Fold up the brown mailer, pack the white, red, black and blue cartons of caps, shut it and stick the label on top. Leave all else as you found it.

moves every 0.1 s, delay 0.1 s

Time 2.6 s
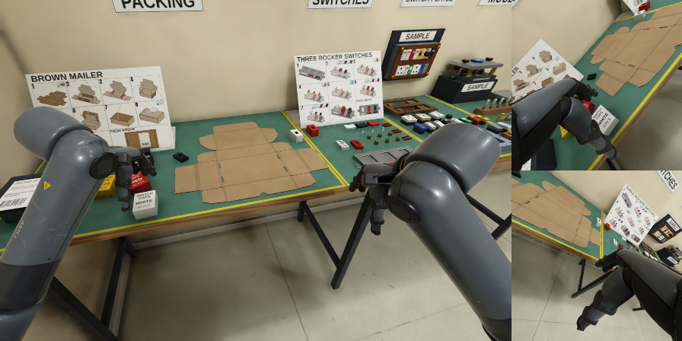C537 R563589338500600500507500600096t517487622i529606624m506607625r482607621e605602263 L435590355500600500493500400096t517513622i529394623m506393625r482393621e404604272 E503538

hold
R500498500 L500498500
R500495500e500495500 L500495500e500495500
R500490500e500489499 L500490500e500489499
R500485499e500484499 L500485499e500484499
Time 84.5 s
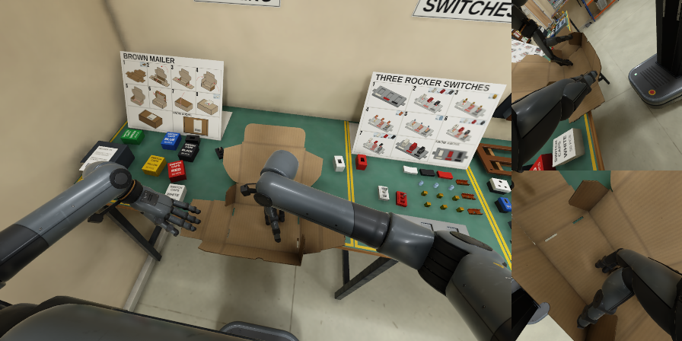C551 R518659325511576436493565576096t517489623i529604624m506605624r482604621e584597280 L434662327492600501401492507026t559397574i533357597m506351606r478356597e387589255 E510552

L487521455499495485500m500496495
L497522455499496486500
Rm500505500 L507525459499496488500
L517527466500496490500
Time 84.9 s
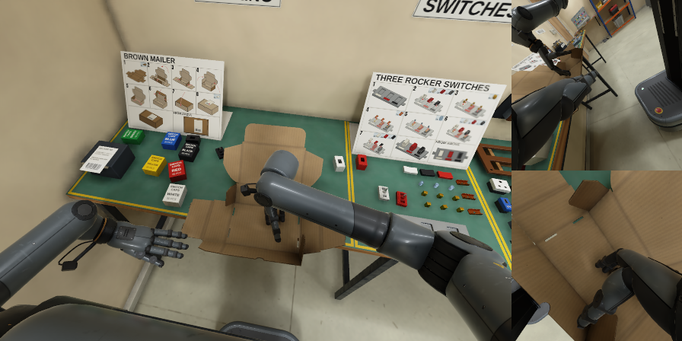C551 R518659326511576436494565576096t517489623i529604624m506605624r482604621e584597280 L430670307514599501401514499026t559397574i533357597m506351606r478356597e387588235 E510552

L530525475500496493500
L541519483499497496500
L549510489
L553504493499499500500
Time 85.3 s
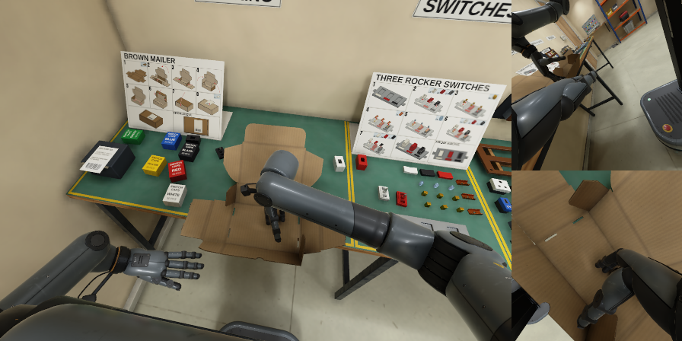C551 R518659326511576436494565576096t517489623i529604624m506605625r482604621e585597280 L445679296523597502403523494026t559397574i533357597m506351606r478356597e394592225 E510552

Rm500505500 L555501494500499501500
L555500494500499501500e514513494
L554499494500498501500e518516494
Rm500504500 L551497495500498501500e520516494
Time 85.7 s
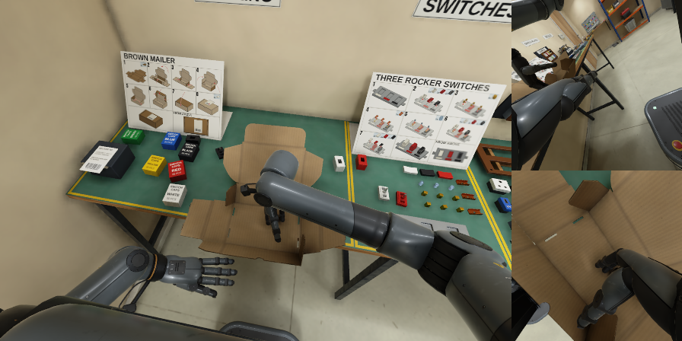C551 R518659326511576436494565576096t517489623i529604624m506605625r482604621e584597280 L468679292522598502403522493026t559397574i533357597m506350606r478356597e398597223 E510552

L544494497500498502500
L535492500499498502500
L525488504499498502500
L516485509500498502500
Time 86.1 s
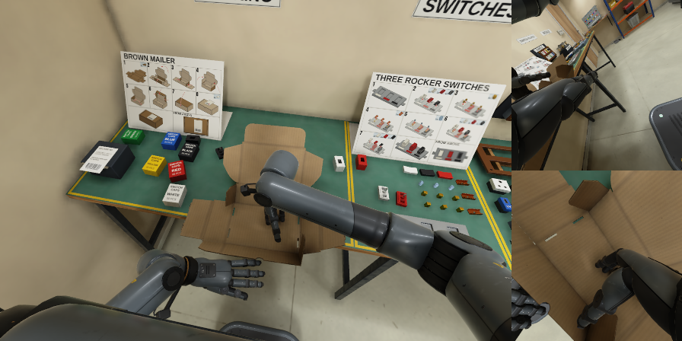C551 R518659326511576436493565576096t517489623i529604624m506605625r482604621e584597280 L486676290519598502402519489026t559397574i533357597m506350606r478356597e406603221 E510552

L508484515500499503500
L504484519499500503500
R502512497498500499500i502519490 L502486521499500503500
R502514495502500500500 L501490519499499502500
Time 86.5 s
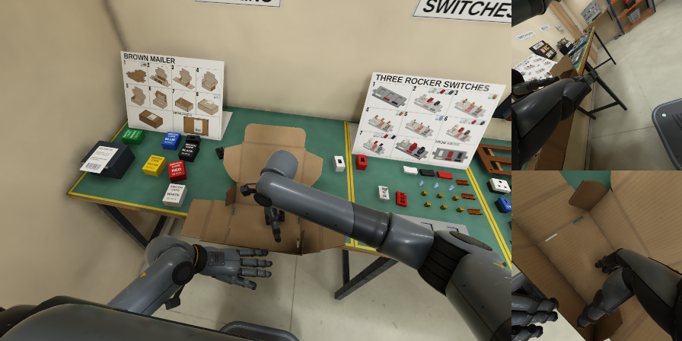C551 R518659326511576436494564576096t517489623i529604624m506605625r482604621e584597280 L489669295514599502402514488026t559397574i533357597m506350606r478357598e409606223 E510552

R502516493506500501500 L501494514499499501500e504506507
R503517491510499501500 L500497509r500498497
R503518489512499502500 L499499506500500500500r500497496
R503519488513500502500 L496500505500500501500
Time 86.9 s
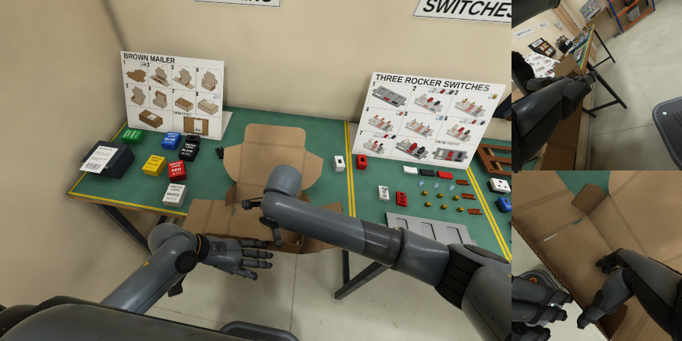C551 R518661324510587452491549587096t517489622i529610622m506603625r482604621e590599275 L489666299512599501401512488026t559397574i533357597m506350606r478358599e410609227 E510552

R502519487513500502500t500504501i500497501m500501500r500496500 L489500505500501502500r500496496
R502519486512499502500t500509503i499487506m500500501e513505479 L482499506500502503500
R502516489506499501500i499487506m500499501 L475499507500503504500r500499499
Rt500510502i499490503m500495501r500496500 L470499507499504504500
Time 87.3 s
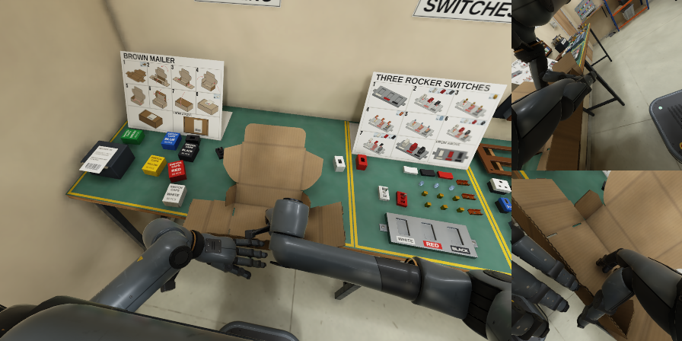C551 R518665321508597476490524596096t517491623i529607623m506605623r483600621e596602266 L484665300508600502401508492026t559397574i533357597m506350606r478354595e407607229 E510552

Rt500507502 L468499507499505505500
Rt499503501i500498501m500494502 L468498507499506505500r500501501e486491507
Rt499500500i500499500 L468498506499506506500
Rt500501500i500500501 L466498506499505506500r500501501
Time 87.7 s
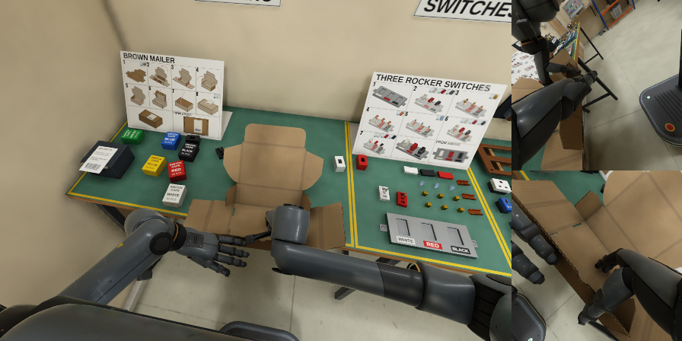C551 R518665320507597478490523597094t517493624i529602625m506605623r483597621e597602264 L470664303501600501400501500026t559397574i533357597m506350606r478355596e401603232 E510552

Rt500501500m500495502 L460497506500504507500
Ri500501500m500496502 L454497504500504509500
L450496503500503510500
L452496502500502509500e487482495
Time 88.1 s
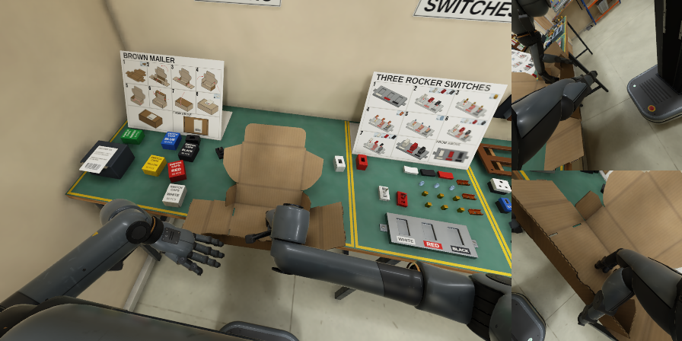C551 R518665320507597478490523597093t517492623i529601625m506604623r483597621e597602264 L452663304490599501401489507026t559397574i533357597m506350606r478356596e394596233 E510552

Rt499500500 L470498501500501506500e494490496
L489500501
hold
hold
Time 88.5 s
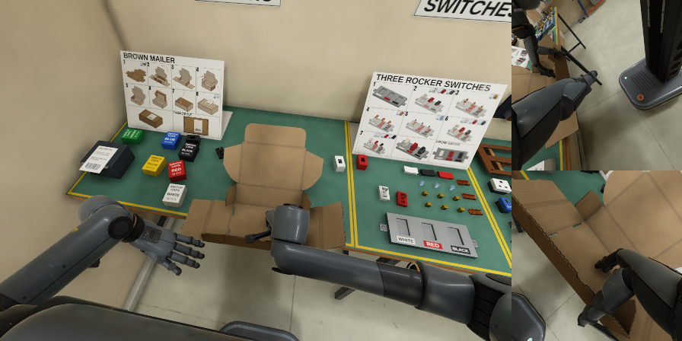C551 R518665320507597478490523597095t517491623i529602625m506604623r483597621e597602264 L441662305483598502402482508026t559397574i533357597m506350606r478356596e390591231 E510552

hold
hold
hold
L501500500
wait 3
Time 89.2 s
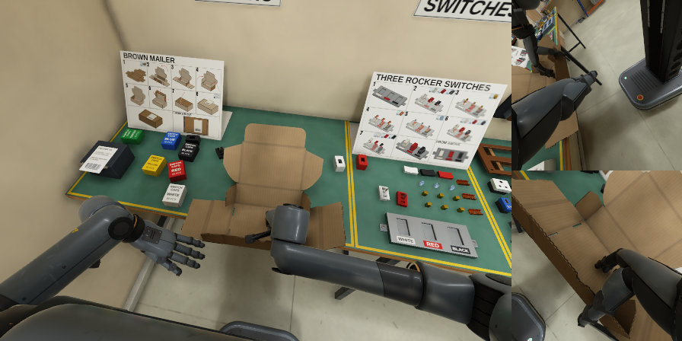C551 R518665320507597478490523597095t517491623i529602625m506604623r483597621e597602264 L441662304482598502402482508026t559397574i533357597m506350606r478356596e390591231 E510552

L505498518500502503500
L509495534500503506500
L512495541500502506500
L514497541500501504500r500501501
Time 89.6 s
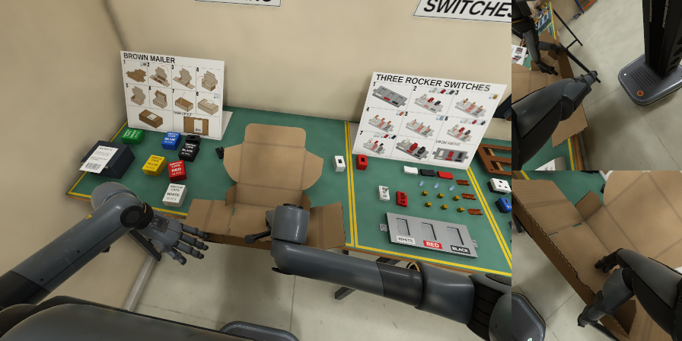C551 R518665320508597478490523597095t517491623i529602625m506604623r483597621e597602264 L443660313477597503403477511026t559397574i533357597m506350606r478356597e390593239 E510552

L517499539500501502500
L520501535r500501501
L523503530r500499500e518515529
L526505524
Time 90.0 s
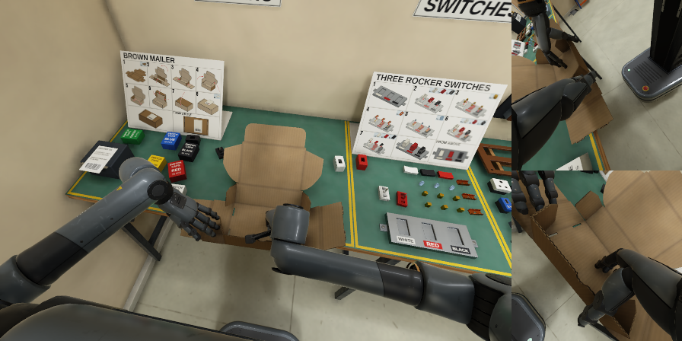C551 R518665320507597478490523597095t517491623i529602625m506604623r483597621e597602264 L451660329474597503404474512026t559397574i533357597m506351606r478357598e395599257 E510552

L527505513m500496495r500499499
L525504502m500496494
L520503494i500499499
L515502491m500497496
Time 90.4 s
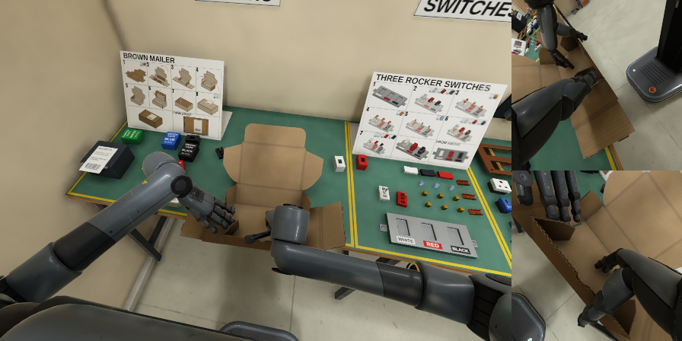C551 R518665320507597478490523597095t517491623i529602625m506604623r483597621e597602264 L462662332474597503404474512026t559397574i533358598m506350605r478356597e402604265 E510552

L502501493500500498500m500501500
L490499499500500495500i500499498
L478497505499500492500m500496495
L472496508498500489500i500498497
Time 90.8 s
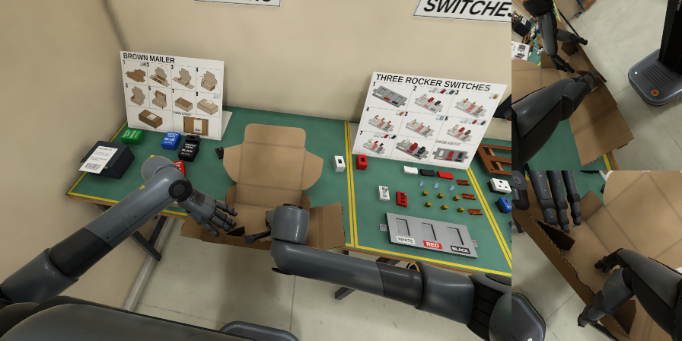C551 R518665320507597478490523597095t517491623i529602625m506604623r483597621e597602264 L461661330479598503403479512025t559397574i533357597m506353608r478356597e401604262 E510552

L479495508498500486500i500500499
L492495506498500484500
L503495504498500482500i500501501m500501500
L508496504497500481500
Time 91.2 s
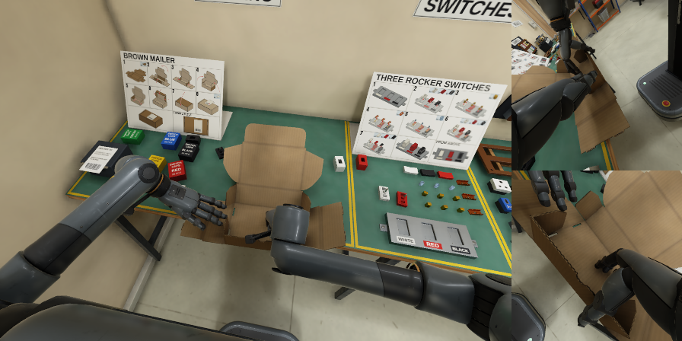C551 R518665320507597478490523597095t517491623i529602625m506604623r483597621e597602264 L456659333504600500401504512026t559397574i533357596m506350606r478356597e399602258 E510552

L512499503496499482500m500497496
L515501503494499483500
L518503502492499483500m500494493
L520505502491498483500
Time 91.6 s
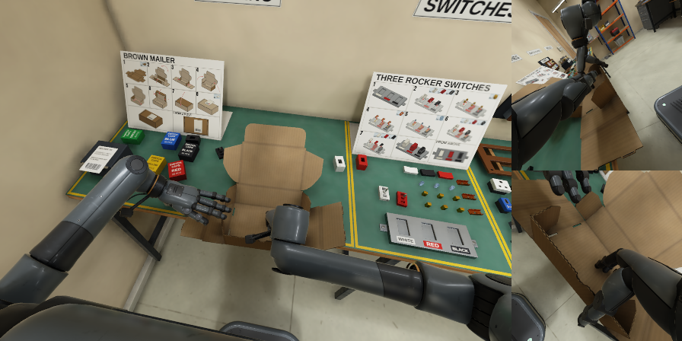C551 R518665320507597478490523597095t517491623i529602625m506604623r483597621e597602264 L462658333527596493405528510026t559397574i533357596m506351606r478356597e402605259 E510552

L522506501490498484500
L522506501490498484500m500501500
L522507501490498484500
L521507501491498485500
